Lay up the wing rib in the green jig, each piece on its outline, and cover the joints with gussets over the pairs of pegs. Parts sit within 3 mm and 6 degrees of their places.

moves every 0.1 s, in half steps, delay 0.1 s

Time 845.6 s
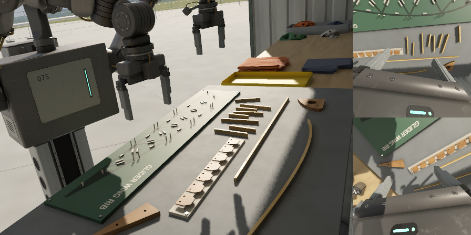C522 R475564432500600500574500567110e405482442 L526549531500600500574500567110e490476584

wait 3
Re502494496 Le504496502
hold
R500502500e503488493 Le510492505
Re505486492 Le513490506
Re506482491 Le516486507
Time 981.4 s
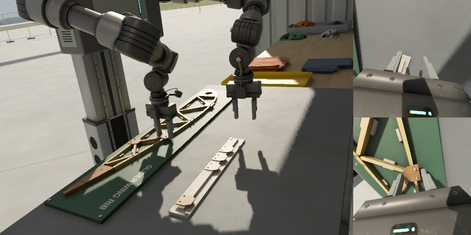C522 R475619513500600500578500437046e472523458 L548607505500600500591500459051e573511553

R500478500 L467504455502504499500
R497470495500502500500 L456506438502506499500
R490468488500506500500 L447506427500506500500e452506424
R480472472500514500505 L441506421500506500500e445504421
R469478458500520500500 L440506420500506500500e438504421
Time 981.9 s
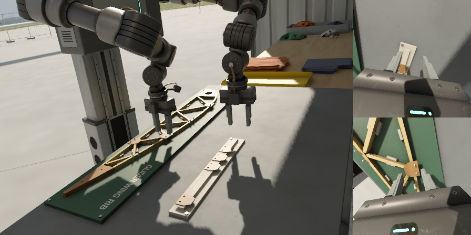C522 R475614512500600500577500436046e473519457 L541608495500600501590500456051e566513541

R458486444500528500500 L442508419500506500500
R447490432500534500500 L441510417500506500500
R443494425500538500500 L446514425
R442492423500538500500 L454516439497504499500
R442492423501536502500 L467514455497504499500
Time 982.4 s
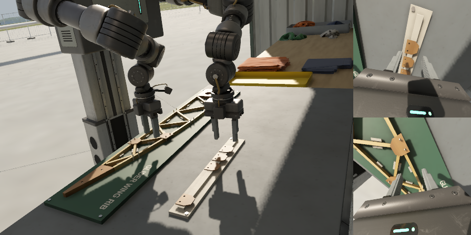C522 R463609498500600500558500419051e464517442 L525611473500600501588501452051e548515522

R441492426501536502500 L479510471
R447494432500534500500 L489506486
R455496443500530500500e432486448 L495504496
R469496458500522500500 L500502500
R480496472498514501500
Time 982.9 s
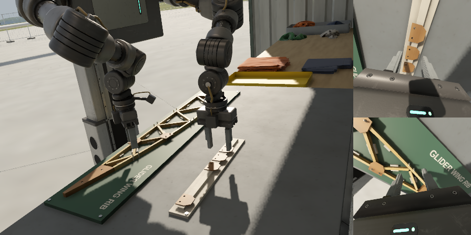C522 R450608480500600501531500405051e444514424 L520613466500600500587500450051e540517516

R489498486
hold
R500500500500500500500 L500500500
hold
hold
L499508498
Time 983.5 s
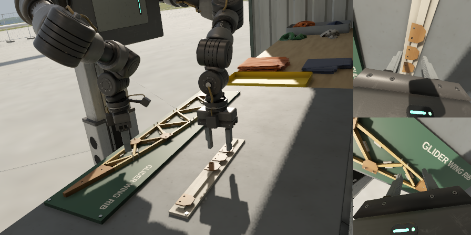C522 R447607476500600500525500403051e439513420 L520613466500600500587500450051e540517516

L500516496
L498522494
L500526496
L499526498
L498524501
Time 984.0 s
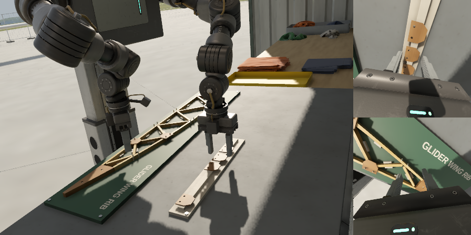C522 R447607476500600500525500403051e439513421 L520618465500600500587500450051e538520516

L500516500
hold
hold
L500502500
L500502500500500500460
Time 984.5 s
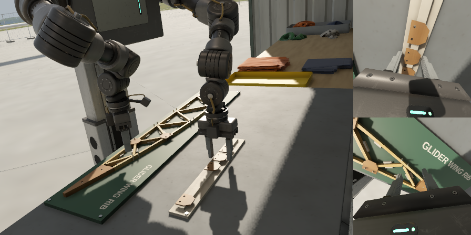C522 R447607476500600500525500403051e439513421 L520621465500600500587500450051e536522516

L500500500500500500460
L500498500500500500460
L500498500500500500460
L498498501500500500490
L500500500500500500490
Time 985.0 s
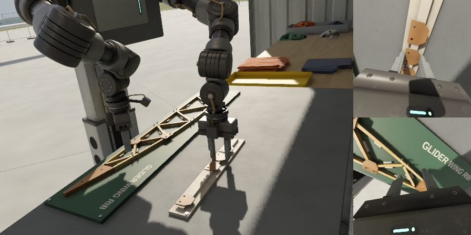C522 R447607476500600500525500403051e439513421 L520621465500600500587500450038e536522515

L501500502500500500490
hold
hold
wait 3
R502500496500506500500 L500494500
R507500489500514500500 L498488501500502500500
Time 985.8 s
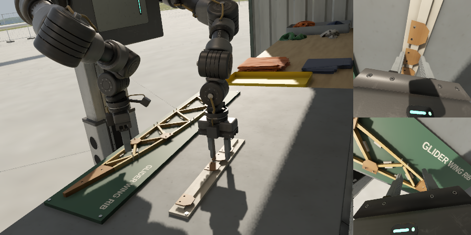C522 R447607476500600500525500403051e439513421 L520621465500600500587500450038e536522516

R517502478500526500500 L497476507500508500500
R525502468500536500500 L496466517500518500500e527470505
R533502458500546500500 L493460530500536500500
R537502453500552500500 L488464548501554502500
R537502453500556500500 L485474562501570502500
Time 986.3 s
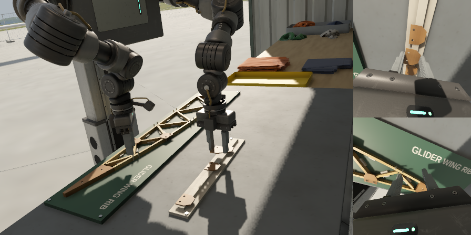C522 R452608470500600500500500400051e435511418 L519615468500600500579500439038e542517517

R536502452500556500500 L483482567500580500500
R537502450500556500500 L482492573500586500500
R537502450500556500500 L480496574502584499500e527476516
R537502450499556498500 L480500574503584501500e523476514
R537502450499556498500 L481500571501586502500
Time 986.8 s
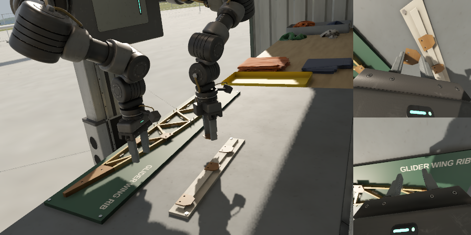C522 R461609457499600501453500412051e430508415 L514611485500600500523500403038e551511523

R537504450500556500500 L482500573501586502500
R538504452500558500500e503496501 L480500574500586500500
R537502450498556501500 L482500573500584500500
R539502449497556499500 L480500574500584500500
R537502450500556500500 L480500574500586500500
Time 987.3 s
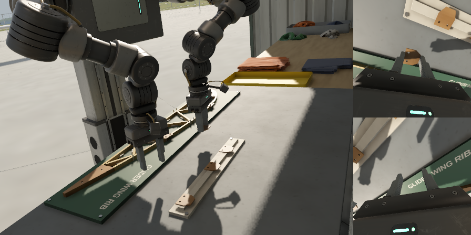C522 R470609445500600500417500445051e429507414 L510611504500600500451500413038e555507526

R536504452500556500500 L481500571500586500500
R537502450500556500500 L481500571501586502500e510516515
R537502450499556498500 L482500573503584501500e507524515
R538502452499556498500 L480500574500584500500e505530516
R538502452500556500500 L482500573500584500500e503540519
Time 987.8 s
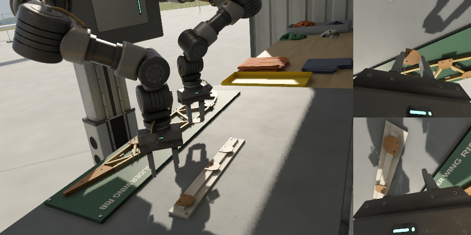C522 R480610432500600501400500492051e431509415 L505611522500600500405500470038e558510529

R538504452500556500500 L480502574500584500500e501540516
R536508452498554501500 L483504570500582500500
R531512459497546499500 L483508560500572500500
R524514466500538500500 L486512549500558500500
R517510478500526500500 L490510532500538500500
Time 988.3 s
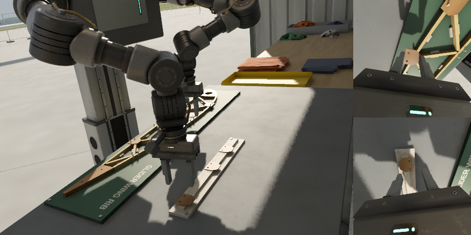C522 R488611421500600500406499535051e437512419 L501611538500600500406500534038e557518532

R510506486499516498500 L494506520502524499500
R504504495 L499504510502512499500
R501504497 L499504503
R500502500500500500500 L500504500
L500504500
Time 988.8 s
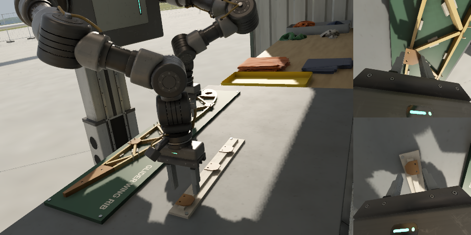C522 R491614417500600500413500550051e439514420 L499613545500600500418500558038e556522532

hold
hold
hold
R499506498 L500502500
R499514498 L502506499
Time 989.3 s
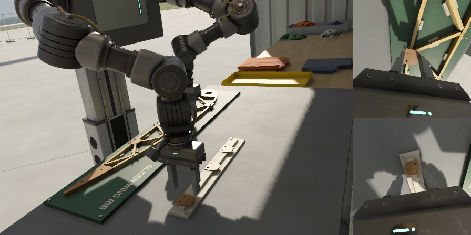C522 R491614417500600500413500550051e439514421 L499614545500600500418500558038e556523533

R497524499 L502512499
R499526498 L502514499498500501500
R499526498 L500512500
R500522500 L498510501e505516518
R501516502 L498510501e504522521
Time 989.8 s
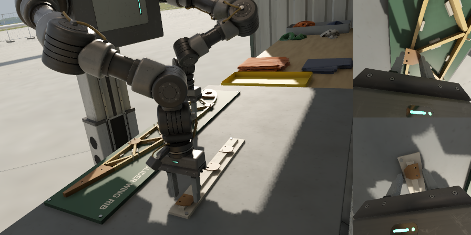C522 R491620416500600500413500550051e440518422 L500617544500600500418500558038e557525535

R501508502 L501510502e505522523
R498504501 L500508500e502516515
L500508500
hold
hold
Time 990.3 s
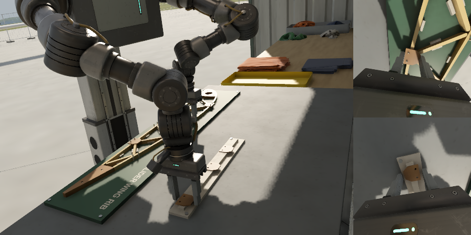C522 R491621417500600500413500550051e440519423 L500619545500600500418500558038e558529539

R500500500500500500460
R503500501500500500460
R503498501500500500460
R501498502500500500460
R500498500500500500490
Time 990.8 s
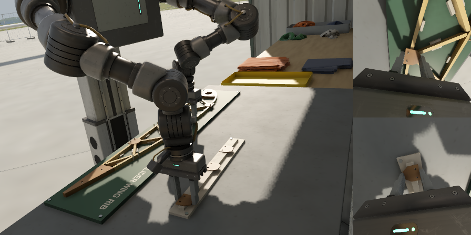C522 R491621417500600500413500550038e440519423 L499619545500600500418500558038e558529540

R500500500500500500490
R500500500500500500490
hold
hold
hold
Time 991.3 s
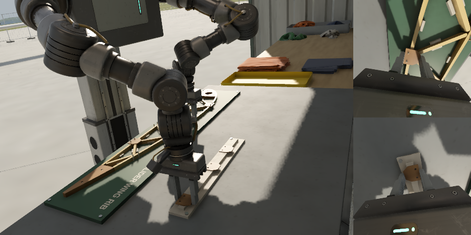C522 R491621417500600500413500550038e440519423 L499619545500600500418500558038e558529540

hold
L500504500500500500510
L500504500500500500508
hold
hold
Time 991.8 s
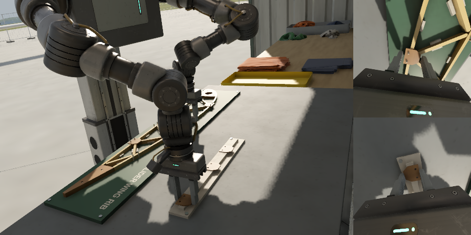C522 R491621416500600500413500550038e440519423 L499619545499600500418499558046e558529540

R500496500 L500496500
R500492500 L500492500
R497482502500496500500 L500486500
R492470510500488500500 L500476500
R486462523500472500500 L502470496
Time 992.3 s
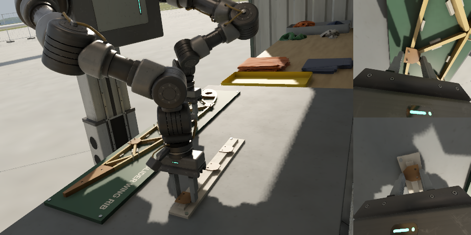C522 R491620417500600500413500549038e439518422 L500618545500600500418500558046e558528539

R477462535500454500500 L504470491
R467468549501436502500e480464480 L508476479500498500505
R460478561501424502500e481466481 L514482463
R459488566501418502500 L523490450500498500500
R457496567500416500500 L526496441500498500500
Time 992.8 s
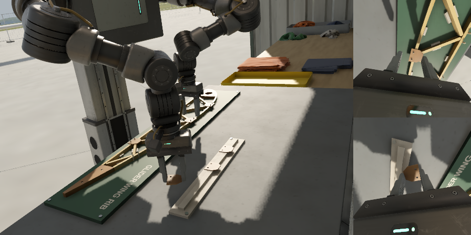C522 R484611428500600500400500501038e434510417 L502611539500600500418500557051e559521536

R459498566500416500500 L528498435
R456502568501414502500 L527500434500496500500
R457500567501414502500 L527500431
R457500567500414500500e504490500 L528500432
R457500567500416500500e511490503 L528500432499498498500
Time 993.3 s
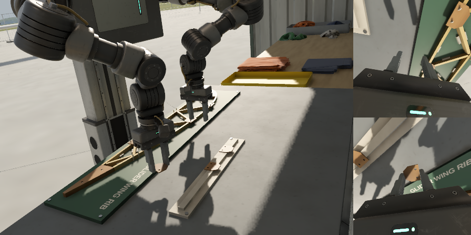C522 R473611445500600500427500432038e432508416 L509611522500600500416499555051e562515536

R456500565501416502500 L528500435
R459500566501416502500 L527500434500496500500
R459500566500416500500 L528500435
R457500567500416500500 L528500432e491484482
R457500567501416502500 L529500434497498499500e490482480
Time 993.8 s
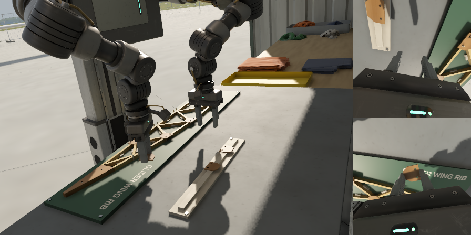C522 R462611462500600499492499400038e436507417 L516611506500600501415499553051e561512534

R456502565501416502500 L527498434497496499500e487488480
R457502567501414502500e524536523 L527498434
R460506561500422500500e518546524 L527500434500498500500
R466510552502436499500e518538524 L528504432500498500500
R476512537500454500500e520528520 L525506439
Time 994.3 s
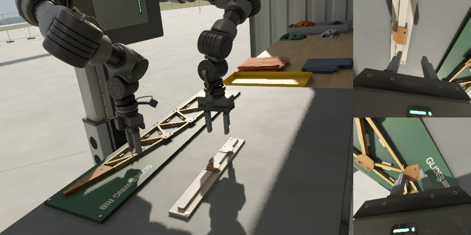C522 R453611477500600500555500416038e443514423 L522611490500600500414500551051e557509528

R484508524501470502500e515516516 L522510448500498500500
R492506514501482502500 L517512463
R497504507 L509510477499498498500
R499504503 L504506488
R500504500
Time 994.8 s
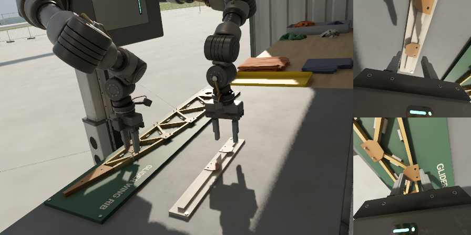C522 R449614483499600500574501433038e446518426 L527613478500600500413500550051e552510523

hold
hold
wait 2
R498504501499500498500 L499508498
R496506500 L499516498
R496510500 L497524499
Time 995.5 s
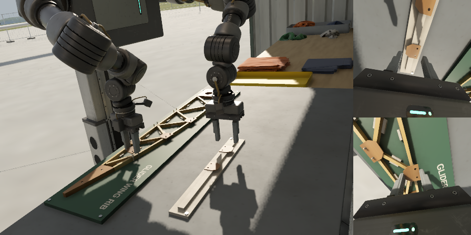C522 R449614482500600500574500433038e445519426 L527614478500600500413500550051e551511523

R497512499 L499526498
R498514501 L497528499
R500512500 L497524499
R500510500 L500516500
R500508500
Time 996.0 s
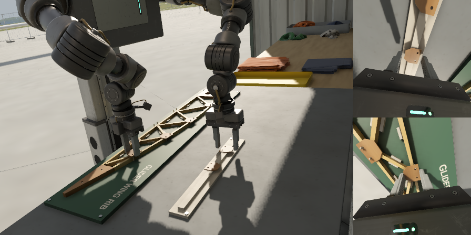C522 R448617483500600500574500433038e444522427 L527620478500600500413500550051e549515522

R500508500 L501504502
R500508500e487516499
Re487516499
hold
hold
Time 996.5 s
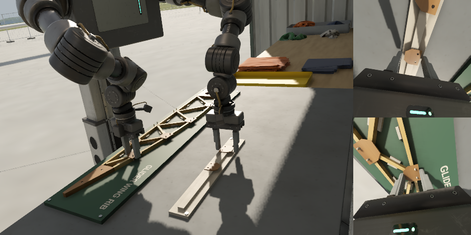C522 R448619483500600500574500433038e442524426 L527621478500600500413500550051e549516522

L500500500500500500460
L500500500500500500460
L500498500500500500460
L500498500500500500490
L500498500500500500490
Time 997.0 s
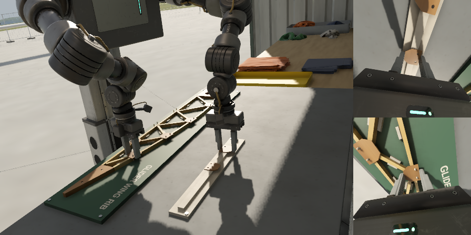C522 R448619483500600500574500433038e442525426 L527621478500600500413500550038e549516522

L500500500500500500490
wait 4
R500502500500500500510
R500502500500500500508
hold
hold
R500498500 L500496500
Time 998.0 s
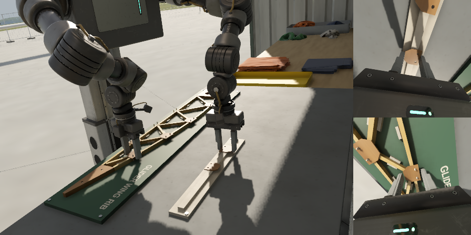C522 R448619483500600500574500433046e442525426 L527621478500600500413500550038e549516522

R498492501 L500492500
R500484500 L498482504
R500476500 L494470513501502502500
R504472495 L489462531
R511470488 L483462548500504500500
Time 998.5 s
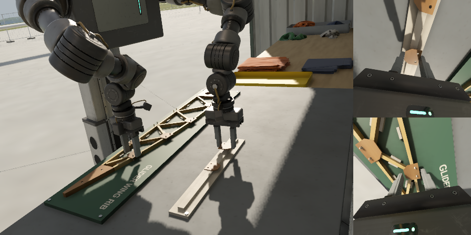C522 R448617482500600500574500433046e443523426 L526618479500600500414500550038e550514523

R526474474500500500505 L477468569500506500500
R542480454 L471476582500508500500
R556490434 L468488589501508502500
R566494421 L465496591501508502500
R573498414e479462478 L466500592501506502500
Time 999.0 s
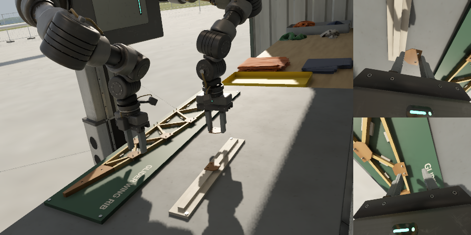C522 R456611474500600500574500433051e440514421 L520611496500600499416500555038e559510531

R576498414 L468500591502506499500
R576498414 L468500591502508499500
R575498413 L466500592500508500500e507512515
R575498413 L468500591500508500500
R575498413 L468500591501508502500
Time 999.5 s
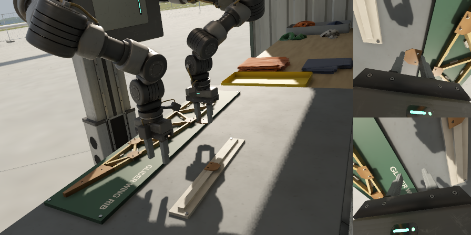C522 R475611452500600500574500433051e437507418 L512611519500600500420500560038e563513537

R576498414 L467500590501508502500
R576498414 L468500591500508500500
R569498421 L470500583502508499500
R557498433 L474500571502506499500
R540498451 L482500549500504500500
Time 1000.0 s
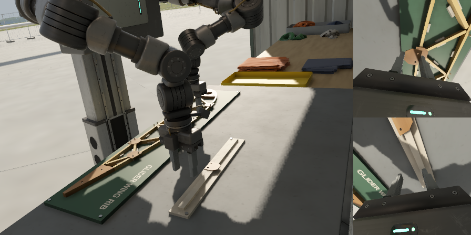C522 R494610430500600501574501433051e445505422 L504611542499600500424500565038e562520539

R526500467 L487500532
R515500483 L493500519
hold
L499500503502500499500
hold
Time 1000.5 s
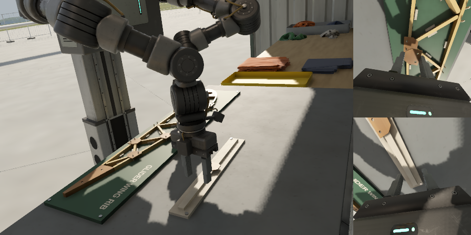C522 R500610423500600500574500433051e450506425 L501611550499600499426500567038e559524538

hold
B499500501
B493500511
B482500528
R500496504 B471499547
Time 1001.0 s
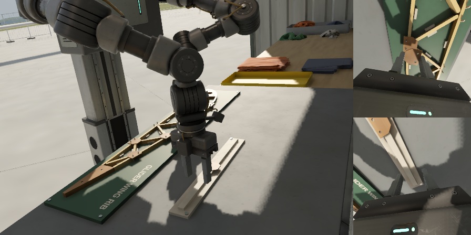C522 R500610424500600500575500433051e450505426 L501611551500600501425500566038e558524539

L496498509 B464498559
B464498559
B470498547
B482499529
hold
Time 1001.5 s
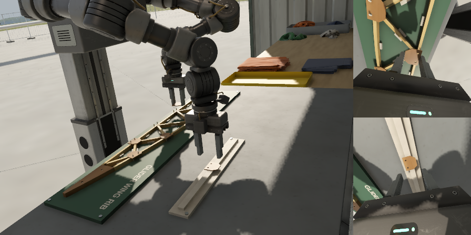C522 R511609452500600499586499448051e461505443 L488610577500600499414500551038e547524574

R501508487 L504500488
hold
hold
hold
hold
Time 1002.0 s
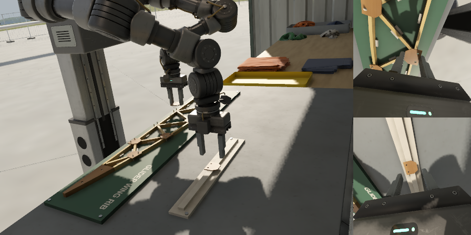C522 R512610452500600500586500450051e462505444 L487611577500600501413499550038e546524576

hold
hold
hold
hold
hold
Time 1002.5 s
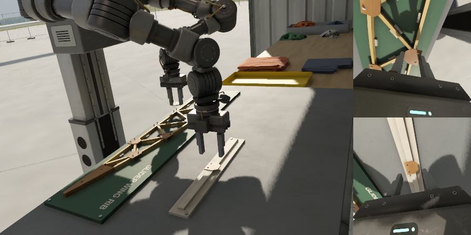C522 R512610453500600500586500450051e462505444 L487610577500600500413500550038e546524576

R499502503 L498506504
R501506502 L498512504
R501512502 L498514504
R502514503500498500500 L498512504
R500512504 L499510503
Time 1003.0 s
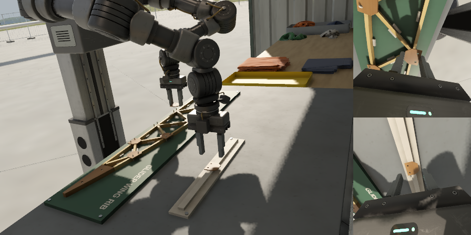C522 R512611453500600500586500450051e462506445 L487612578500600500413500550038e546526578

R499508503
R498506501 L500504500
hold
hold
R500500500
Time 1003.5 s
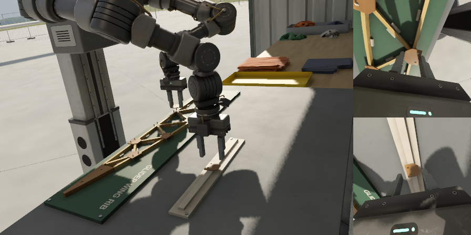C522 R512613454500600500587500451051e463508446 L487614578500600500413500550038e546527580

hold
hold
R499508498 L502504499
R498516494 L502506496
R498524494 L502510496
R500526496 L501512497
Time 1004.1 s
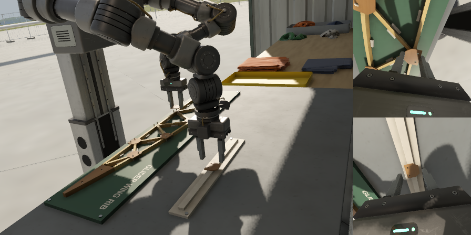C522 R512615453500600500587500450051e463509446 L487615578500600500413500550038e546527580

R499528498 L500512500
R498524501 L500510500
R500516500 L500510500
R500508500 L500510500
L500508500
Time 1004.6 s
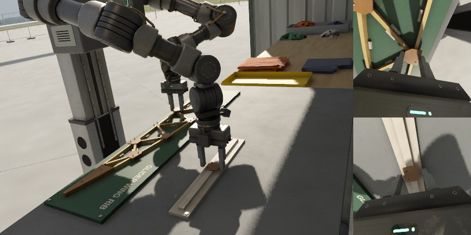C522 R512621453500600500587500451051e463513449 L487618577500600500413500550038e546529583

R500502500 L500508500
hold
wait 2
R500500500500500500460
R500498500500500500460
R500498500500500500460
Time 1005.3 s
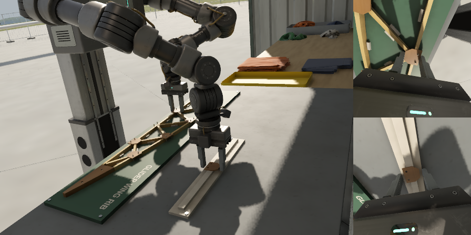C522 R512622453500600500587500451051e463514449 L487619577500600500413500550038e546531584

hold
R500500500500500500461
hold
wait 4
L500500500500500500510
L500500500500500500508
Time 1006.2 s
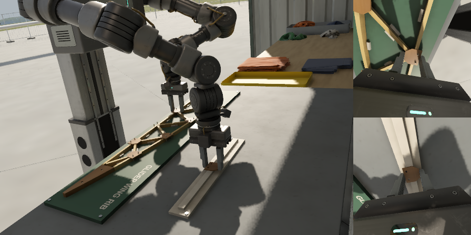C522 R512621453500600500587500451038e463514449 L487619577500600500413500550038e546531584

hold
hold
R499496498 L498498501
R499492498 L498494501
R496482505 L500486500
R491470515 L500476500
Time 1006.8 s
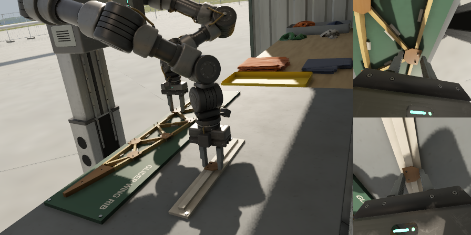C522 R512621452500600500587500451038e463513448 L487619577500600500413500550046e546530584

R484462534 L502470503500498500500
R473460555 L505468508499496498500
R461468577 L512472519499492498500
R453478591 L519480530500488500500
R449488599 L529486543500484500500
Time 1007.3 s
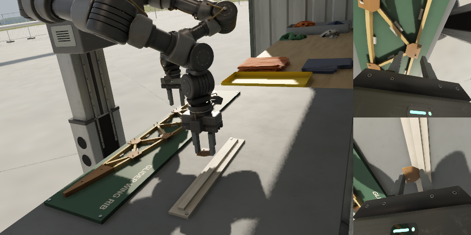C522 R507612463500600500587499450038e461507444 L488612579500600500412501548046e547525581

R449496603 L536490553500480500500
R451500602 L538492556500478500500
R450500600 L541494557500478500500e531478625
R449498599 L538494556500478500500
R446500602 L538492556500478500500e511484652
